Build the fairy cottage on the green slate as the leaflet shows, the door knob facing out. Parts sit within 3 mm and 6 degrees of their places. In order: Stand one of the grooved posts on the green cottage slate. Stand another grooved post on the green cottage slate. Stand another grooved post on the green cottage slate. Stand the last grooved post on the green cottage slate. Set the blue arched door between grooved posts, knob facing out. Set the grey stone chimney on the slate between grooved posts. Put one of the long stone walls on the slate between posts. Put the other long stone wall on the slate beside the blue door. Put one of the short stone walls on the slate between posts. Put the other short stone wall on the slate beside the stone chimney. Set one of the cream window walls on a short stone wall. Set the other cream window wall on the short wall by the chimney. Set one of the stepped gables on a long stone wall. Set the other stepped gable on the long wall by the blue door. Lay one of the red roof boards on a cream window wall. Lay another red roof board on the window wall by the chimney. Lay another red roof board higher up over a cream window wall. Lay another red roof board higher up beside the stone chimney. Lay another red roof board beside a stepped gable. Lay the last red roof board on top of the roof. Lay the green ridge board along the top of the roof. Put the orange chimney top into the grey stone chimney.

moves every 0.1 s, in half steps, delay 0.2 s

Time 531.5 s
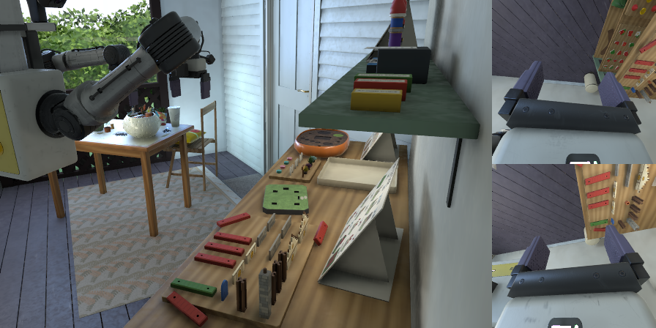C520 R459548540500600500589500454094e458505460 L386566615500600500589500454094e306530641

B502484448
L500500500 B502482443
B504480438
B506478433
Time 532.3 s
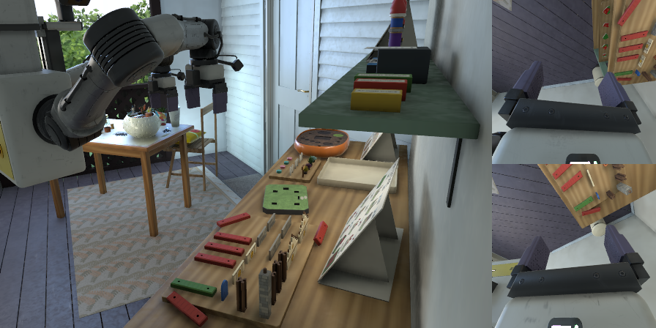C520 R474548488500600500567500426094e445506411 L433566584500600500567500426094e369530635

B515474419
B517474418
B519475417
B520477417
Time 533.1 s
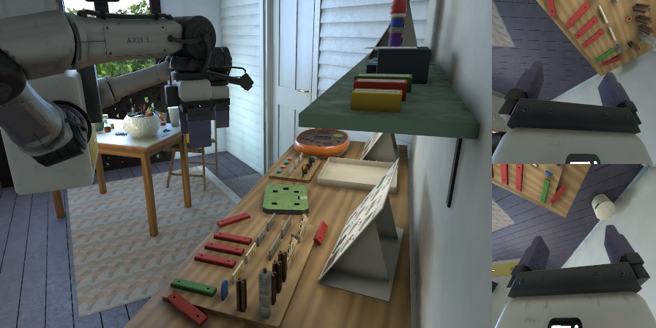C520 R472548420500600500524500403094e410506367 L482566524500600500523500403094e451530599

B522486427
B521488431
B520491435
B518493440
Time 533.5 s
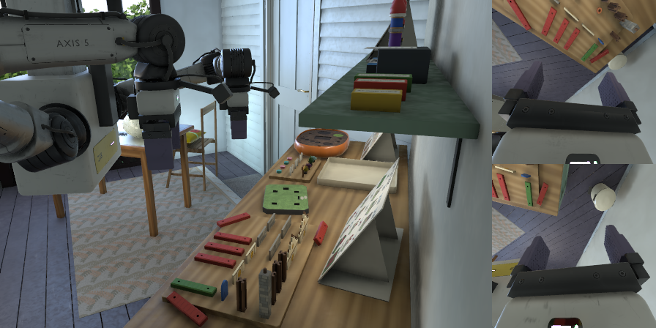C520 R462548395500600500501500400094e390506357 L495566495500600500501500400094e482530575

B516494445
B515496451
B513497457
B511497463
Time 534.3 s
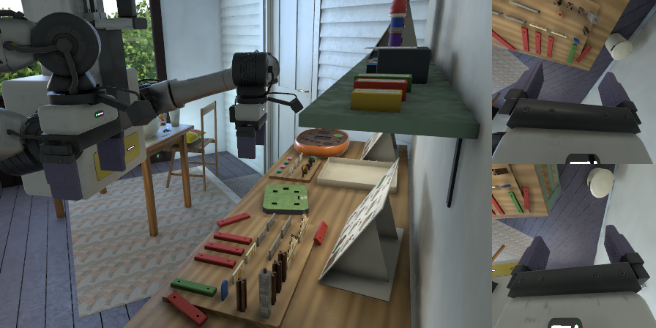C520 R444548373500600500475500403094e364505356 L502566461500600500474500403094e510530542

hold
hold
hold
hold
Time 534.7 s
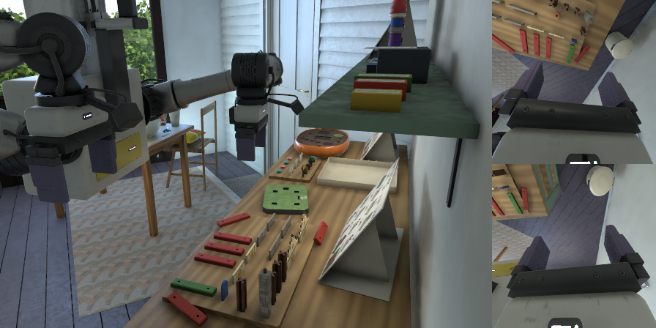C520 R442548372500600500473500404094e362505357 L502566459500600500473500404094e511530539

hold
L500490500
L501484502500500500460
L505490504500500500460
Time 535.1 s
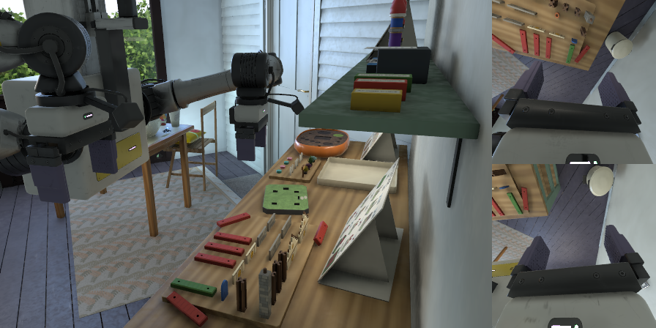C520 R442548372500600500473500404094e362505357 L502565459500600500473500404094e511529539

L511506509500502500460
L516538516
L520570518500502500460
L522590521500504500460
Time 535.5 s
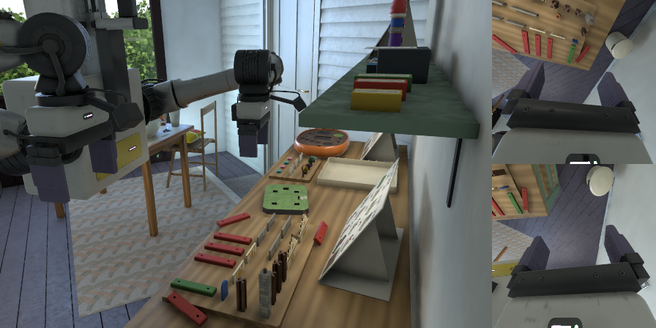C520 R442548372500600500473500404094e362505357 L504570461500600500472500404077e512531542

L526596524500504500463
L527600525500504500500
L527600525e504550524
L525598526500504500500e502548528
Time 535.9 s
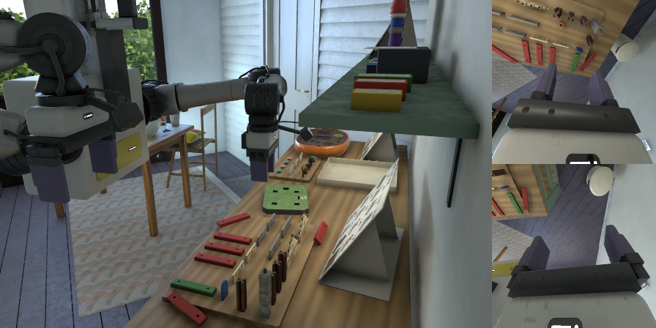C520 R442548372500600500473500404094e362505357 L510591466500600500469500405041e514544548

L527598525e502552525
L527600525500504500500e499554523
L527598525e497552517
L525600526500504500500e495552518
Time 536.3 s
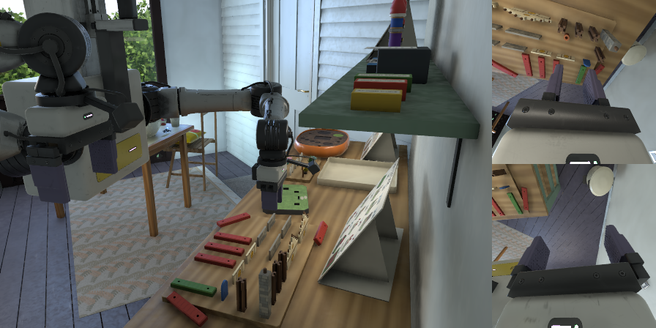C520 R442548372500600500473500404094e362505357 L515610471500600500466500406036e514555553

L524598525e494550516
L521588520499502498500
L516574513499502498500
L509554506
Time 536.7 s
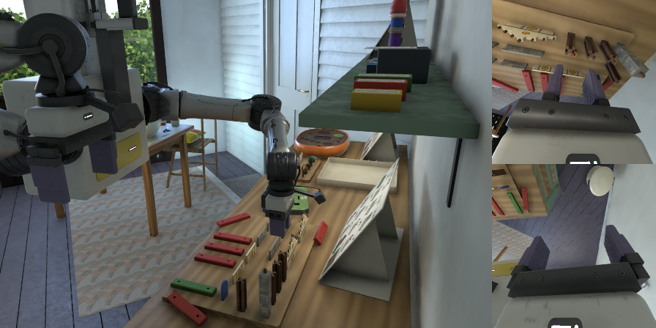C520 R442548372500600500473500404094e362505357 L520631477500600500464500407036e513566556

L502538503
L500522500
L500508500
L500502500
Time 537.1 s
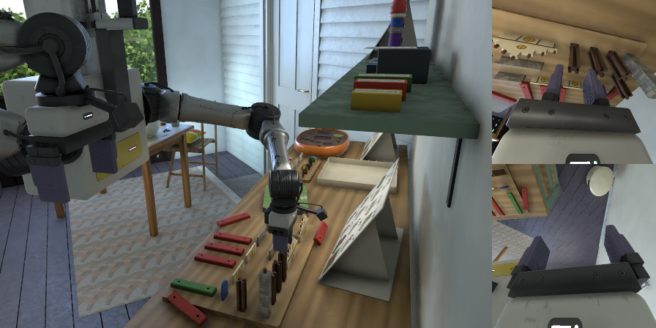C520 R442548372500600500473500404094e362505357 L521641478500600500464500407036e512571556

hold
L500500500
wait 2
L500510500
L500522500500502500500
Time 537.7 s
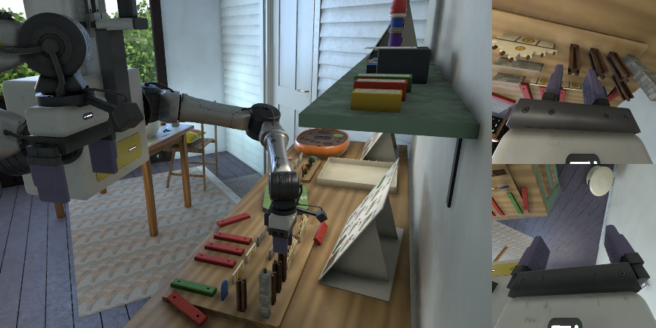C520 R442548372500600500473500404094e362505357 L522641478500600500464500407036e512572556

L497532499
L499534498
L500526500
L500514500
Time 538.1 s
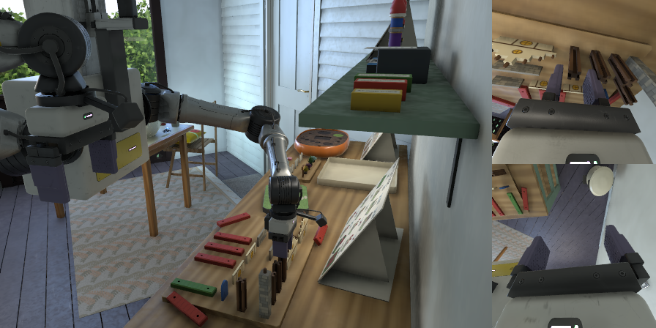C520 R442548372500600500473500404094e362505357 L521647477500600500463500407036e511575555

hold
hold
L501500502500500500464
hold
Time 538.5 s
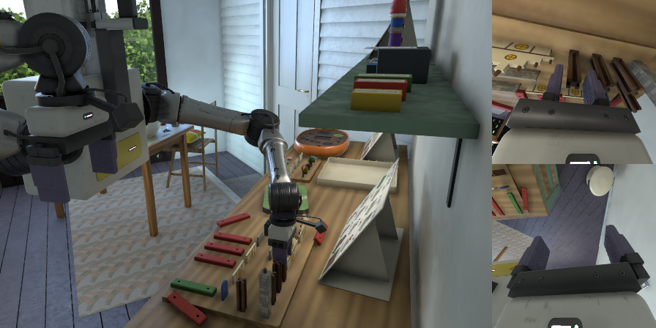C520 R442548372500600500473500404094e362505357 L521649477500600500463500407036e511576554

hold
hold
hold
hold
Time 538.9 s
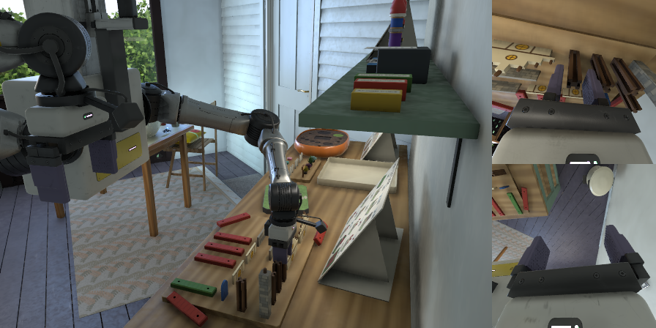C520 R442548372500600500473500404094e362505357 L521649477500600500463500407021e511576554

hold
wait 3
L500490500e503488498
L500478500
L500462500
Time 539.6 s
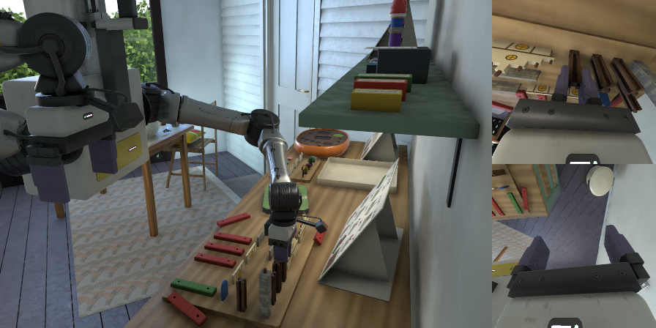C520 R442548372500600500473500404094e362505357 L521649478500600500463500407019e511575554

L498448501
L500430507
L501420516500504500500
L504426545500512500500e500450550
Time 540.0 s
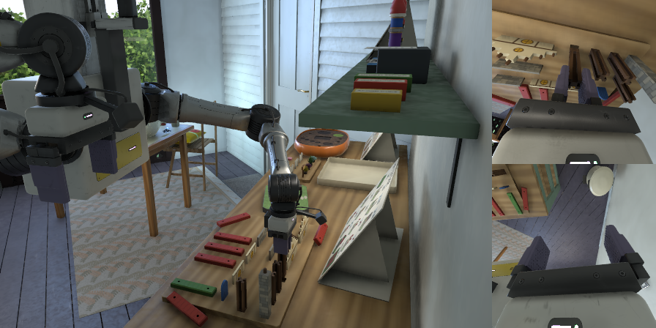C520 R442548372500600500473500404094e362505357 L521639478500600500463500407019e512569557

L503440573501518502500
L502452585501520502500
L502462581500520500500
L503476573500520500500
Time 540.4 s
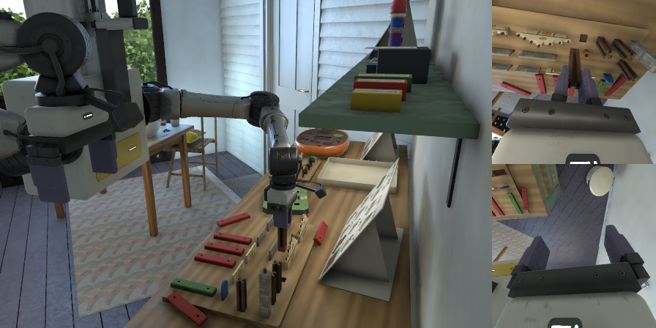C520 R442548372500600500473500404094e362505357 L522623492500600500453500412019e511560571

L503492573501518502500
L503504583501520502500
L503510594500524500500e462490579
L505514603500526500500
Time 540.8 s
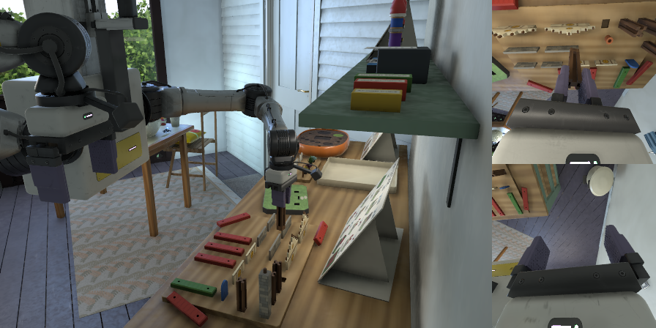C520 R442548372500600500473500404094e362505357 L523620506500600500441500419019e505558587

L504514606500526500500
L504514606500526500500
L504514606502526499500
L504514606502526499500
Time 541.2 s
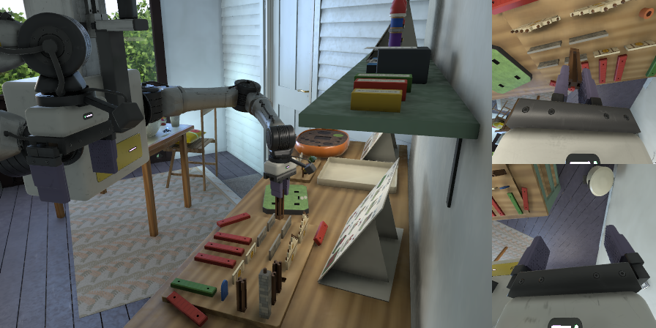C520 R442548372500600500473500404094e362506357 L523622529500600499427499432019e493557606

L504514606501526502500e439490560
L504514606501526502500
L506512605500526500500
L504514606500526500500
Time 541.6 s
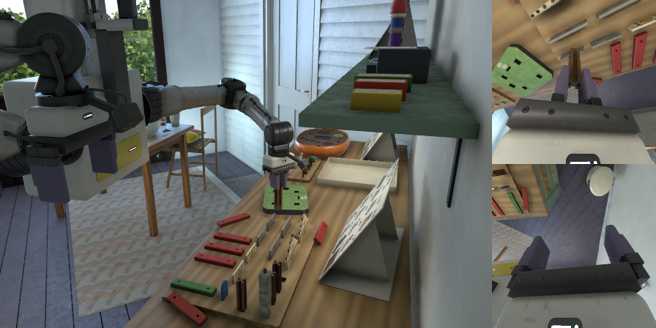C520 R442548372500600500473500404094e362505357 L525626555500600500413500450019e480556619

L504512606500526500500
L504514606502526499500
L504514606502528499500
L504514606500528500500
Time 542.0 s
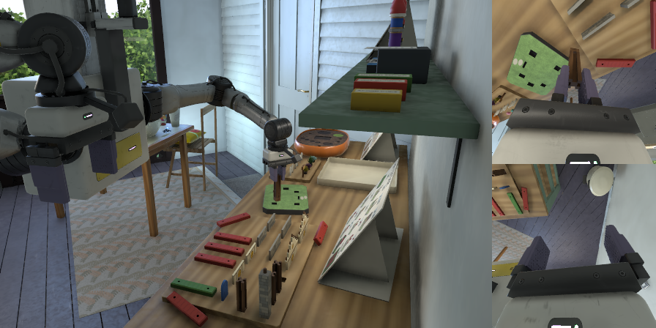C520 R442548372500600500473500404094e362505357 L525628576500600500406499466019e466556628

L504512606500526500500
L504512606500526500500
L506512605500526500500
L506514605501526497500
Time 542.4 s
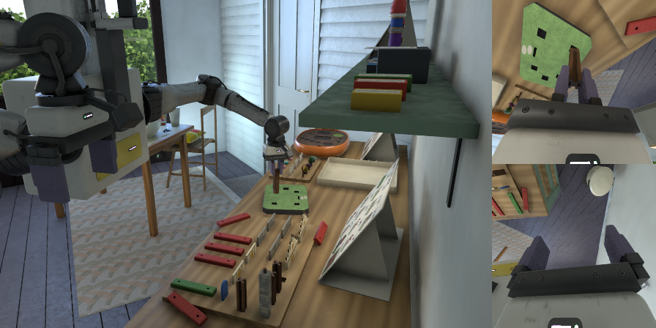C520 R442548372500600500473500404094e362505357 L526631599499600500401499486019e457556633

L505516600501526497500
L503522583500522500500
L502528559500514500500
L501530533502508499500
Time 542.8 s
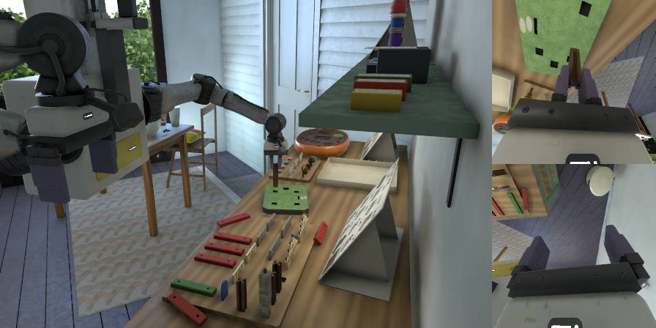C520 R442548372500600500473500404094e362505357 L527635621500600499400500505019e454556634

L499526513
L501516502
L500508500
hold
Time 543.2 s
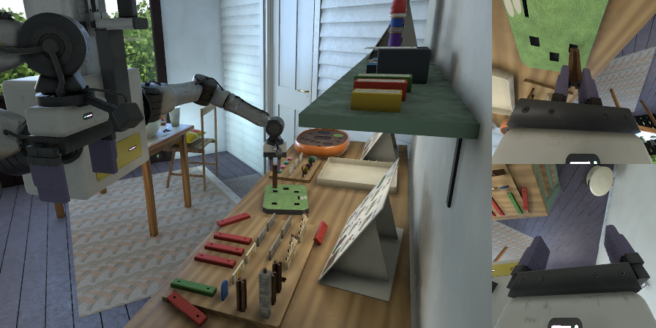C520 R442548372500600500473500404094e362505357 L527641628500600500401500511019e455556634

hold
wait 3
L502502499
L502506499500502500500
L502508499
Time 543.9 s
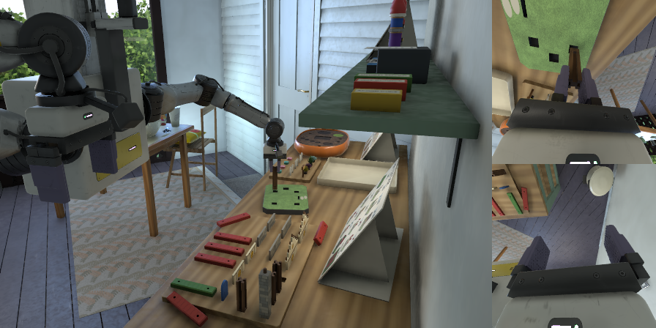C520 R442548372500600500473500404094e362505357 L527641628500600500401500510019e455557634

L503508501
L503510501
L500512500
L500512500
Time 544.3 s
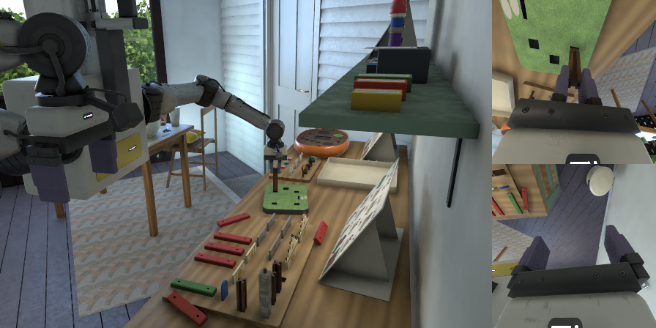C520 R442548372500600500473500404094e362505357 L528643628500600500401500511019e457557633

L500510500
L500510500
L500510500
L500510500
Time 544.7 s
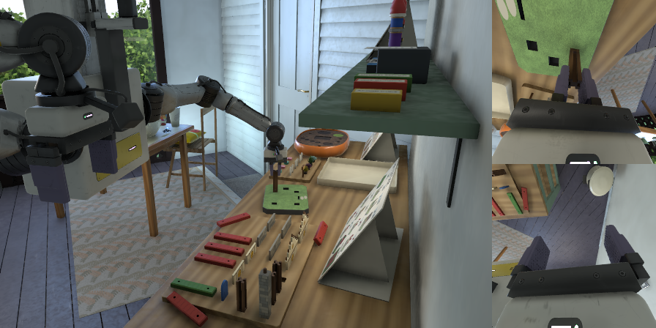C520 R442548372500600500473500404094e362505357 L528646628500600500401500511019e458558633

L500508500
L500506500
hold
hold
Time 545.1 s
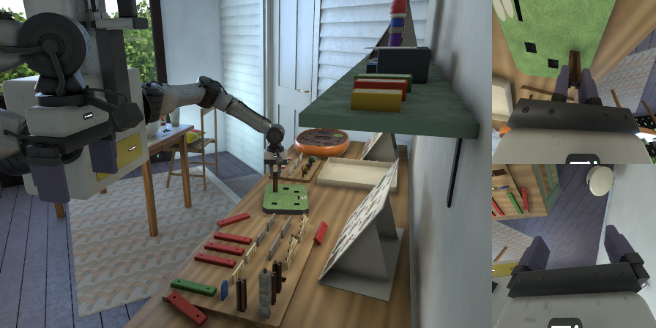C520 R442548372500600500473500404094e362505357 L528648628500600500401500511019e458558632

hold
L500500500500500500517
hold
hold
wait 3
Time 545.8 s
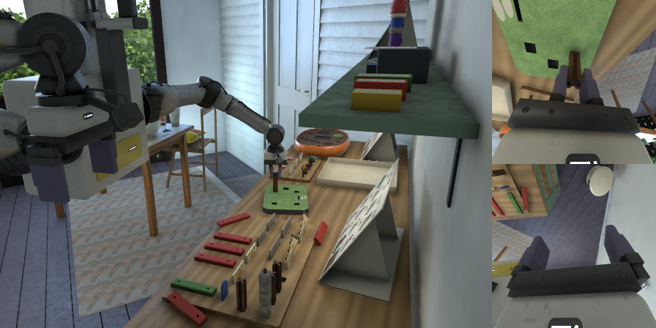C520 R442548372500600500473500404094e362505357 L528648628500600500401500511032e458558632

hold
hold
L500490500
L500476500
L502458499
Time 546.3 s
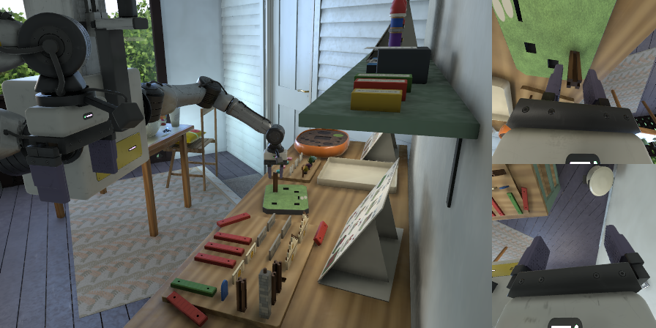C520 R442548372500600500473500404094e362505357 L528646628500600500401500511036e458558632

L500448493
L497460471500502500500
L496478445
L494492417498504501500
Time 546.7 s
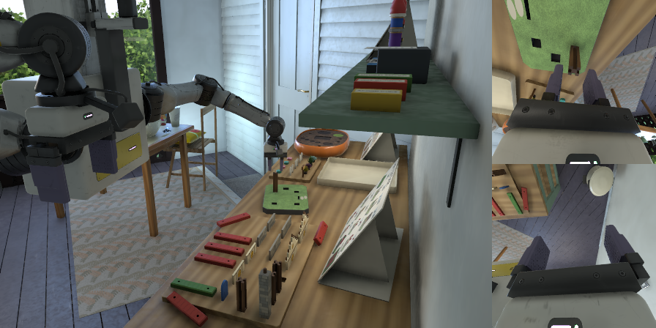C520 R442548372500600500473500404094e362505357 L528637623501600500401501512036e454556634

L493498401499506503500
L493500394501506502500
L494498391500504500500e533500488
L493498389500504500500e539500483
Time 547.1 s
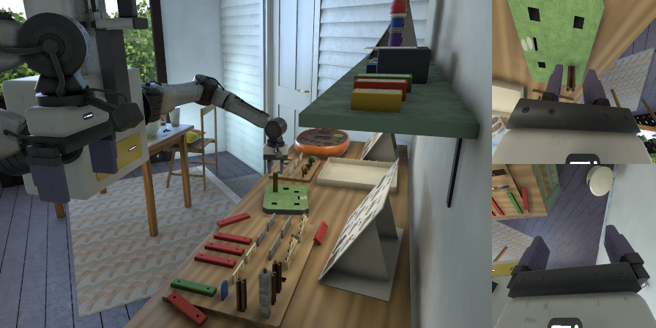C520 R442548372500600500473500404094e362505357 L526637601500600500401500516036e458557633

L494498391500506500500e544500480
L491500390
L492498392498504501500
L493500389498506501500
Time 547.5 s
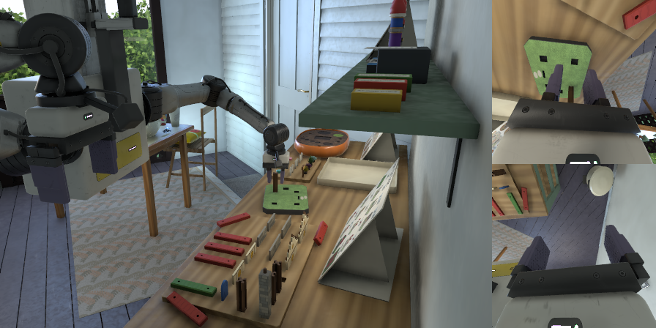C520 R442548372500600500473500404094e362505357 L524636577500600500402500519036e467557628

L494498391500506500500
L493498389500506500500
L492500392
L492498392500504500500e563506440
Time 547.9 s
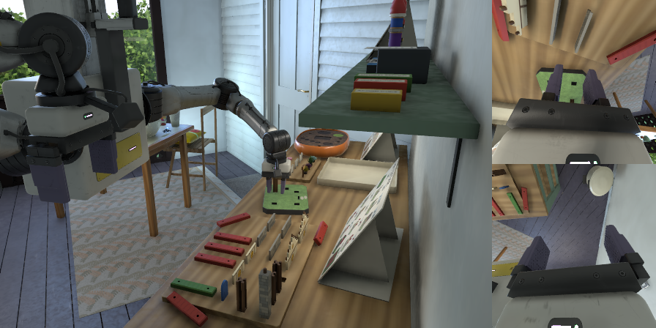C520 R442548372500600500473500404094e362505357 L523636553500600500403500523036e480559619

L493498389499506498500e565504432
L494498391497506499500e562506427
L492498392498506501500
L494498391
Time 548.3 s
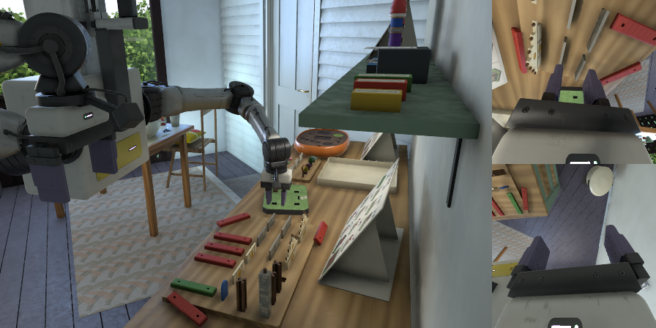C520 R442548372500600500473500404094e362505357 L521636532500600500404500526036e494561604

L493500389500504500500
L492498392500506500500
L494498391500506500500e542504402
L494498391500504500500
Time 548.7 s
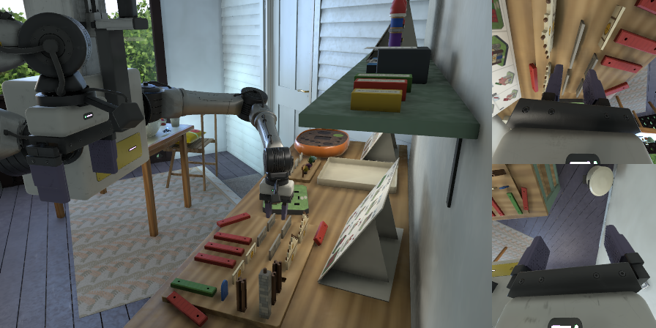C520 R442548372500600500473500404094e362505357 L520635508500600500405500530036e506564584

L493498389500506500500
L491498390
L491500395499504498500
L494506405499504498500
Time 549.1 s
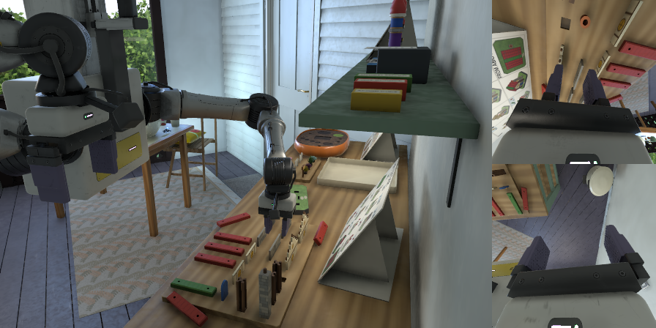C520 R442548372500600500473500404094e362505357 L518635483500600501406499533036e512566561

L495514421500504500500
L495522450e499512448
L497528478497502499500e498510475
L501522494e498508494
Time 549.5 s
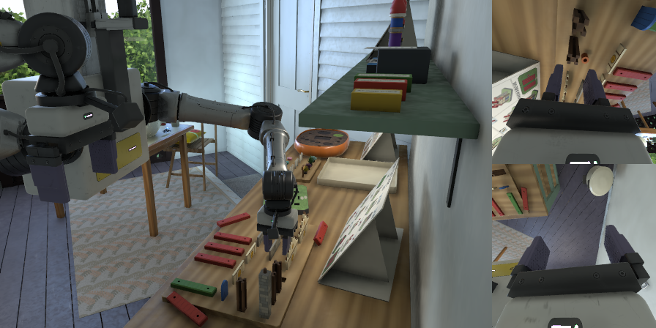C520 R442548372500600500473500404094e362505357 L517638466500600501407500536036e513569545

L500512500500500500500e499508498
hold
L500500500
hold
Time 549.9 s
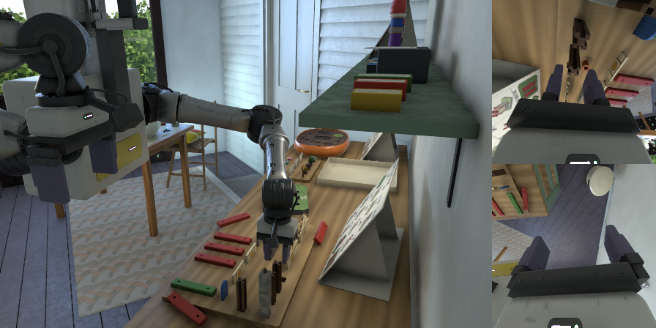C520 R442548372500600500473500404094e362506357 L517641465500600500407500536036e512571544

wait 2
L501510502
L501522502
L500530500500502500500
L500532500
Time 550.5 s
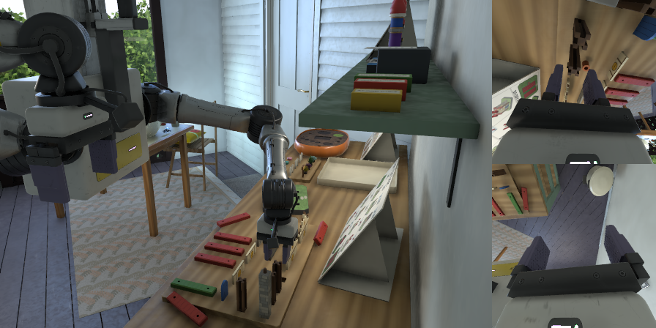C520 R442548372500600500473500404094e362505357 L517642466500600500407500536036e512572544

L501524502
L501514502
hold
hold
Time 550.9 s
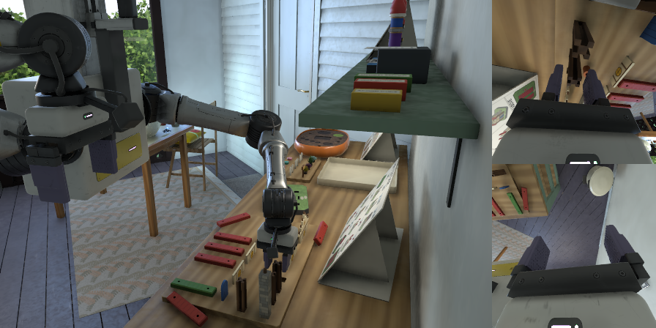C520 R442548372500600500473500404094e362505357 L517648466500600500407500537036e511575543

L500500500500500500464
hold
hold
hold
hold
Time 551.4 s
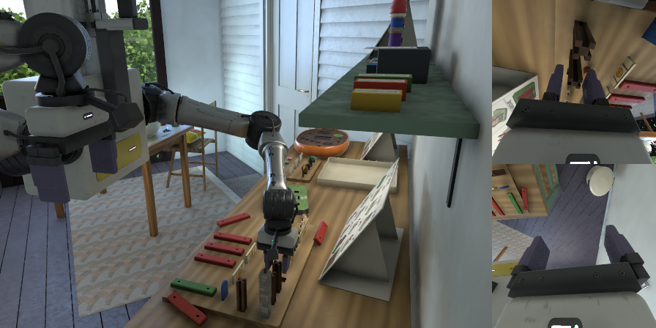C520 R442548372500600500473500404094e362505357 L517649466500600500407500537021e511575543

hold
hold
hold
L500490500
L500476500
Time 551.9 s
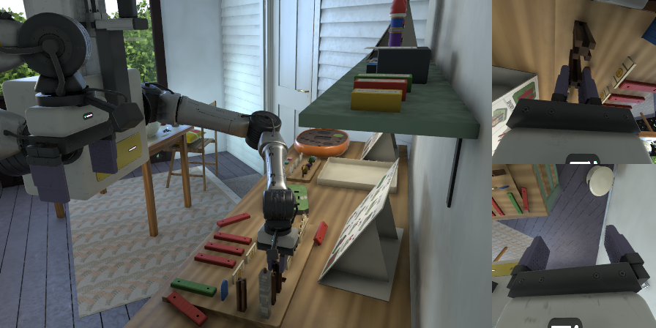C520 R442548372500600500473500404094e362505357 L517648466500600500407500537019e511575543

L500460500
L499448503
L502444518500498500500
L509444538e506462542
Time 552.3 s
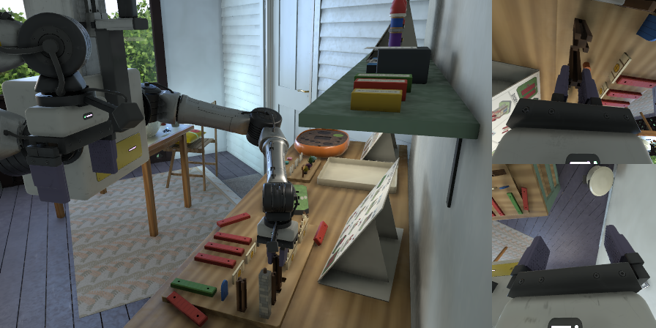C520 R442548372500600500473500404094e362505357 L517641466500600500407500537019e512571544

L515448565500498500500e503460565
L517450583500496500500e498462586
L518450591501496502500e493462589
L520450593501496502500
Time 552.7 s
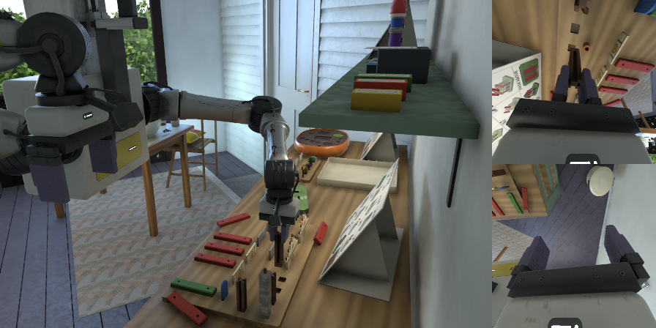C520 R442548372500600500473500404094e362505357 L520629479501600499406501535019e513563558

L522456596501494502500
L521470599500494500500
L520488605500496500500
L521502606501496502500
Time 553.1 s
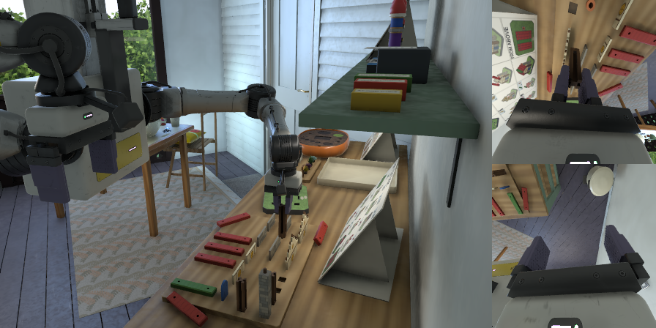C520 R442548372500600500473500404094e362506357 L524620500500600499405500531019e508557579

L523510605501494502500e458496581
L522514604500494500500e457492575
L521516606502496499500
L521516606502496499500
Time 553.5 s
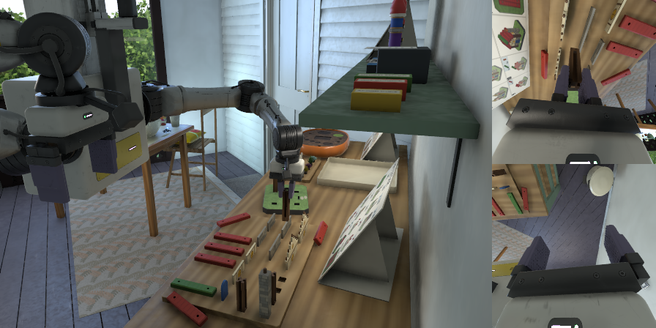C520 R442548372500600500473500404094e362505357 L529621523500600499404500528019e499556597

L522514604500494500500
L522516604500494500500
L523516605500494500500
L523516605
